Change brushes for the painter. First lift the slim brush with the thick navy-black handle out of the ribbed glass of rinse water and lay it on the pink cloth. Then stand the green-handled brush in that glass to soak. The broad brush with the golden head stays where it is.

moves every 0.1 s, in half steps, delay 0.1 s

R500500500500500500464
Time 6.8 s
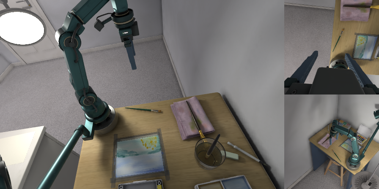C549 R476584370500600500508500400080

R504502493500500497500
R510504482500502494500
R522510457498504484500
R536514432498506476500
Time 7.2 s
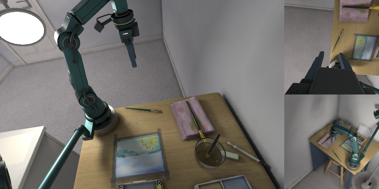C549 R476584368502600500507500400044

R549520405497508466500
R557524385497508460500
R564526372497510455500
R569526365497510452500
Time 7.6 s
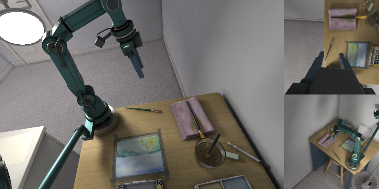C549 R484587353520598499503499400044

R570526364495512451500
R569524362495512451500
R569524362494512452500
R568522360494512452500
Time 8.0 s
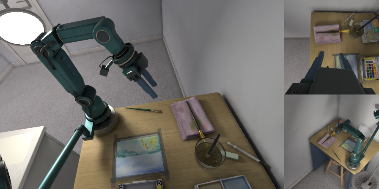C549 R496592332545589497496498400044

R569522362494512452500
R569524362495512451500
R569528374494512452500
R571534388495512453500
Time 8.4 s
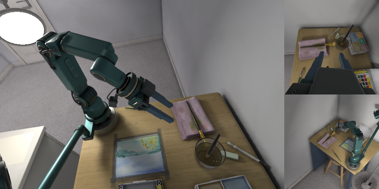C549 R507596310567574492490499400044

R573540412494512458500
R572546436497512463500
R562544460496510470500
R548536477497508477500
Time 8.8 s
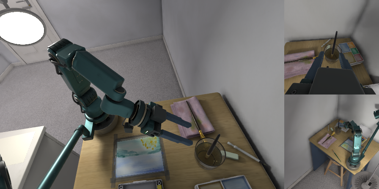C549 R518602297581557487484500401044

R534522488
R520512494500502492500
hold
hold
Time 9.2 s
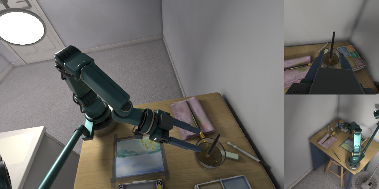C549 R523606294585550484481500402044

R500500500500500500500
hold
hold
hold
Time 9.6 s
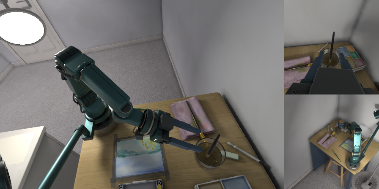C549 R523606294585550484481500402044

R510506499
R523514497
R538522493501500499500
R547528490
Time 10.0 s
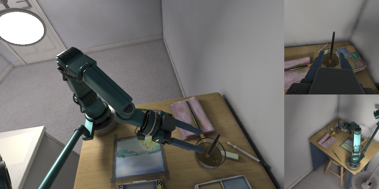C549 R525608294585550484481500402044

R542524491
R531518494
hold
hold
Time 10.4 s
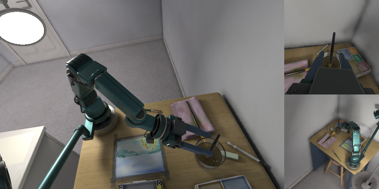C549 R532611293585550484481501402044

hold
R500500500500500500460
R501500499500500500460
R501500499500500500465
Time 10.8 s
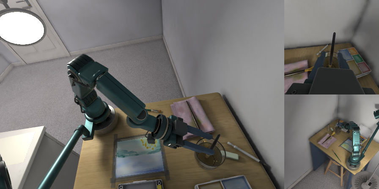C549 R532612293585550484481501402020

hold
hold
hold
R501490501500498500500
R501478501500494500500
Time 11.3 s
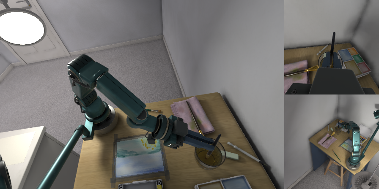C549 R532612293585550484481501402008

R501448501500486497500
R501420501500476497500
R501392499499466499500
R500376500499460501500
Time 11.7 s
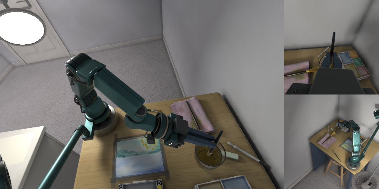C549 R533605293587549490488501401008

R499382504496458504500
R497396511493460507500
R499426527486462511500
R500454542479464516500
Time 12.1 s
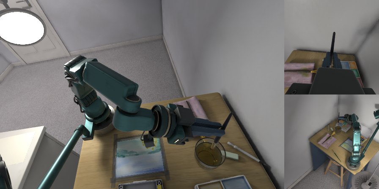C549 R533586294586550509511499401008

R503478557472468520500
R503494565469470523500
R500504568466470523500
R499510569466470523500
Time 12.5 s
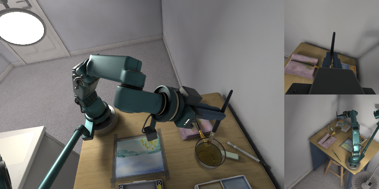C549 R533580301578561517530488405008

R496516569466470523500
R495518568466470523500
R492522568465470524500
R489522568465470524500
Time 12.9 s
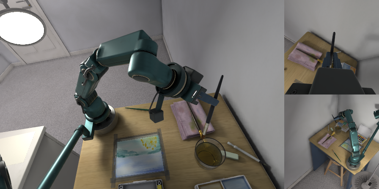C549 R533582313566573516548476415008

R486526568466470526500
R482528567468470524500
R479530564468470524500
R478532562466470523500
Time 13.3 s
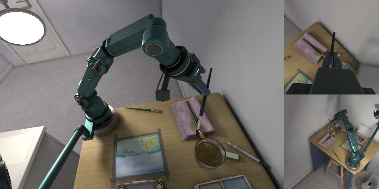C549 R531586324552584511565469431008

R478540560465470524500
R478546557465470524500
R483558551465472524500
R488568547466472526500
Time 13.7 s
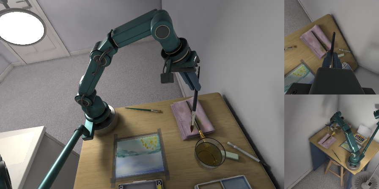C549 R527592334539592501579466449008

R492578542465472524500
R493582541465470524500
R495584540466470523500
R495584537468470524500
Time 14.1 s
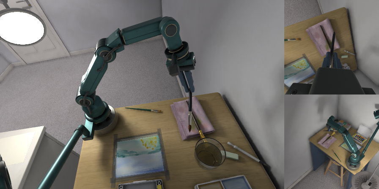C549 R526604341527595487590470469008

R492584531468470524500
R487586527466470526500
R485584521465470524500
R483584520466470523500
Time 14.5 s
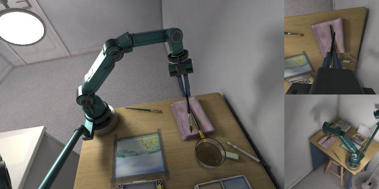C549 R524618346517595473597480490008

R483580517468472521500
R483576517470474521500
R487560513475478517500
R490544510482484513500
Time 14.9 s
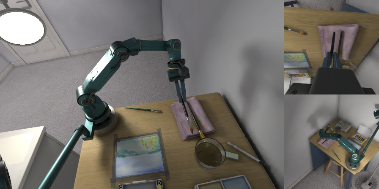C549 R522631349511590457599492509008

R494526506489490509500
hold
hold
hold
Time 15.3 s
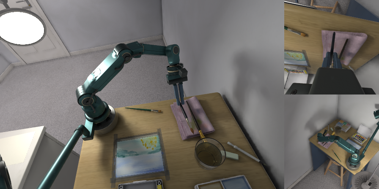C549 R520637351509586450599500517008

hold
R500510500
R500520500
R500534500500502500500
R500542500
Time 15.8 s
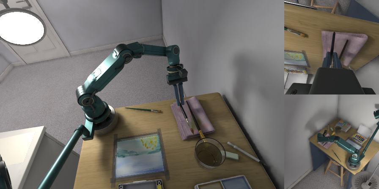C549 R520638351509586450599500517008

R501538501
R500530500
hold
R500508500
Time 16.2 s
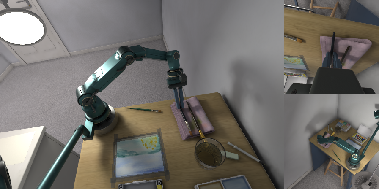C549 R520644351508586450599500516008

hold
hold
hold
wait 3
R500502500500500500520
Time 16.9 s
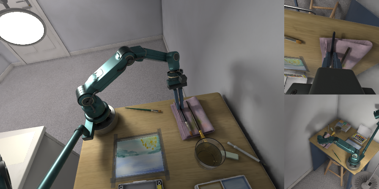C549 R520645351508586450599500516008

hold
hold
hold
R500494500501498501500
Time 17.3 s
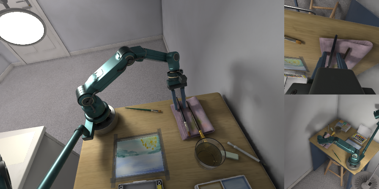C549 R520646351508586450599500516028

R500486500
R493476501504492504500
R483470503507486507500
R466466506510480510506
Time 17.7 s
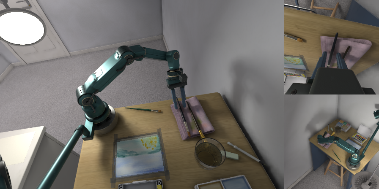C549 R519643351508587452598501520028

R449468509516472513500
R429476512518466515500
R414486513518462518500
R404494515520460520500
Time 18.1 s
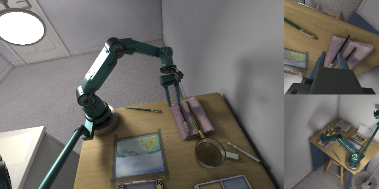C549 R511638352509591461594505534034

R398498515520460520500
R395500515521460521500
R393500515521458521500
R393500515520458523500
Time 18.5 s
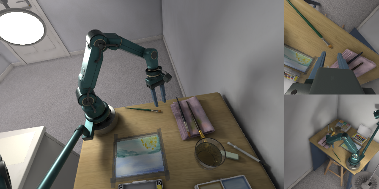C549 R495638355507596473583509555034

R393500515520458523500
R395500515520460523500
R400500513521460521500
R410498512521460521500
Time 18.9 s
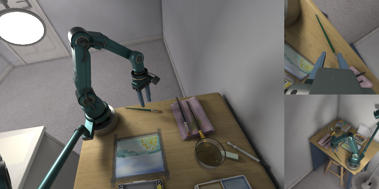C549 R478638357501599485566510574034

R424498512521458521500
R445500510521458521500
R463502509521458521500
R480504506520460520500
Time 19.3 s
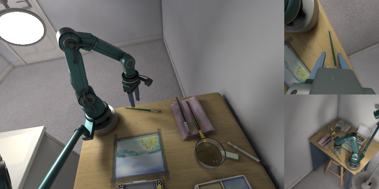C549 R466637359492600497546507588034

R490506504518464518500
R494508503514470514500
R496508501511478511500
R497508500507486507500
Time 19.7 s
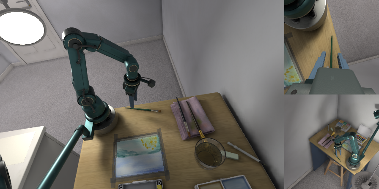C549 R464638360482598504528501596034

hold
hold
hold
hold
R500512500
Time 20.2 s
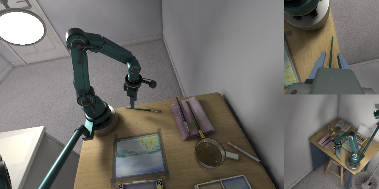C549 R464639360480598505523499597034

R501526501
R500546500
R503558500497500500500
R501552499
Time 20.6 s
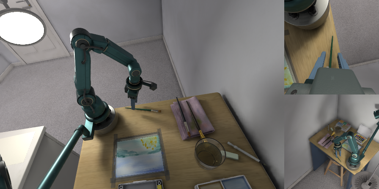C549 R464644360480598505523500597034

R501538499
R500520500
hold
hold
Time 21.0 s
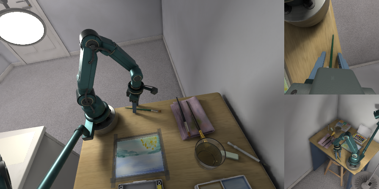C549 R464650360480598504523501597034

R500500500501500499466
hold
R500502500
hold
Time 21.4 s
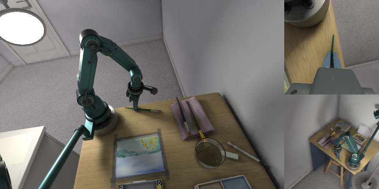C549 R464650360480598505523500597006

R500502500
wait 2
R500492500
R500478500
R504452499503504500500
R510428496506510500500
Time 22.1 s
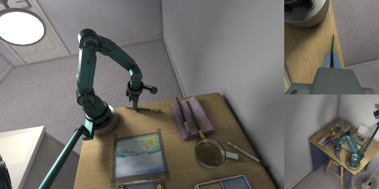C549 R464648360480598505523500597006

R527412484513518499500
R544408470517526497500
R566416453521532496500
R583426439524538496500
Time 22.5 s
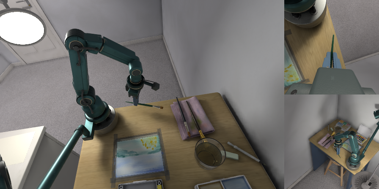C549 R469635357482597514533493594006

R594436430525540497500
R600440424527542496500
R601442423527542496500
R603442424528542494500
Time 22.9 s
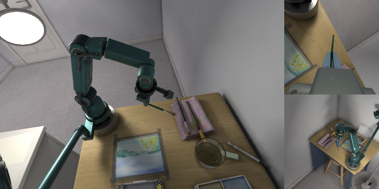C549 R484624346489594531553479582006

R597444430525540494500
R590448434523538494500
R580454442521536496500
R572458447521534496500
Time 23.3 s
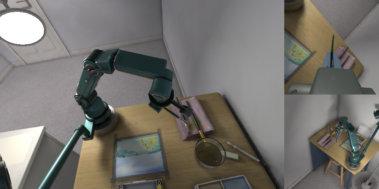C549 R500615335500589546569467564006

R565462454523534494500
R556468460523536494500
R549472467524538493500
R544474473525540494500
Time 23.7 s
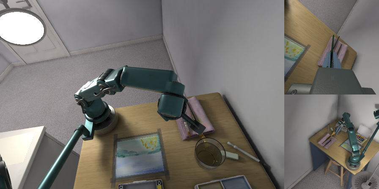C549 R510609328512582556579458545006

R539476477527542493500
R538476479528542494500
R538478479528544494500
R537478477528544494500
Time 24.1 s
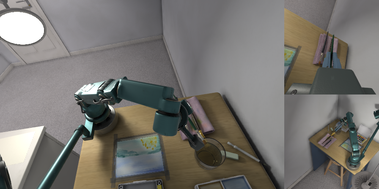C549 R516605324529572563585450518006

R538478476528544494500
R537478474528544494500
R537478474528542494500
R537478474527542496500
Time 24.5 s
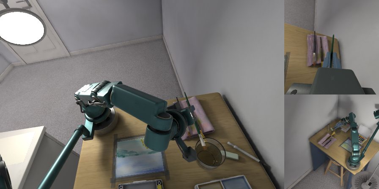C549 R522602320546561564584447489006

R537478474527542496500
R535478473527544496500
R535478473528544494500
R534478472528544494500
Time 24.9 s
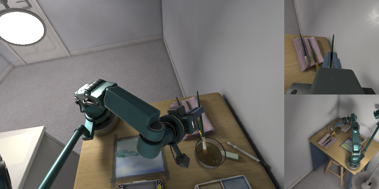C549 R528598316563550560577449461006

R534478472528542494500
R534478472528542494500
R534480472528542494500
R534480469530544496500
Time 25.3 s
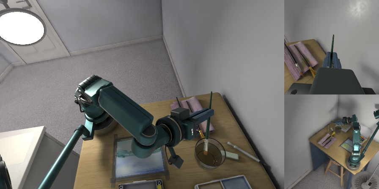C549 R534594311578538550563455437006

R534480469528544497500
R534480469528544497500
R532480470527542496500
R530480470525540494500
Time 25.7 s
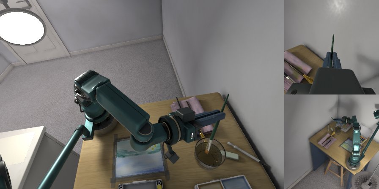C549 R540591306589530535544466417006

R527482470525538494500
R521486476521532496500
R517490483517524497500
R510494490
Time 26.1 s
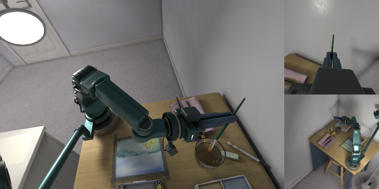C549 R544589302595523519525477406006

hold
R501498499
hold
hold
R499514499
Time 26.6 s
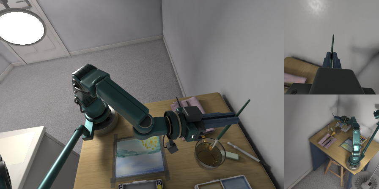C549 R545588301596522516521480404006

R497532497
R494564494
R491588494500502500500
R490610493
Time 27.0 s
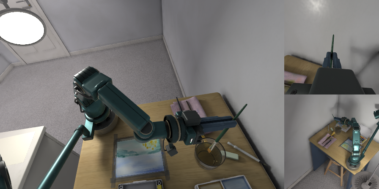C549 R544594300596522516521480404006

R489616492
R490606493
R491588494500500500500
R494560497
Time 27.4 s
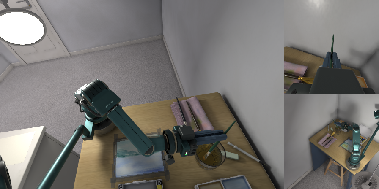C549 R542612299596522515520480404006

R496538499
hold
R499508499
hold
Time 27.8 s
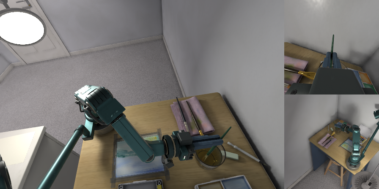C549 R542618299596522515520480404006

hold
hold
R500500500500500500530
hold
hold
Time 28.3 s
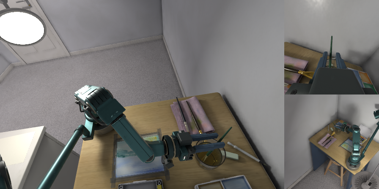C549 R542618299596522515520480404035

hold
R497498500
R487496499
R470488496
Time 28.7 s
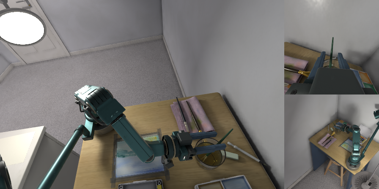C549 R542618299596522515520480404036

R450474493
R435460489500500500540
R424444486500500500540
R428442488500500500526
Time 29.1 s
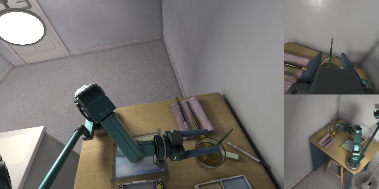C549 R534614297596522515520480404069

R441450492
R460466495
R480480497
hold
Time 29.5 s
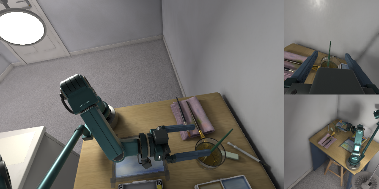C549 R524606296596522515520480404080

hold
hold
R500500500
hold
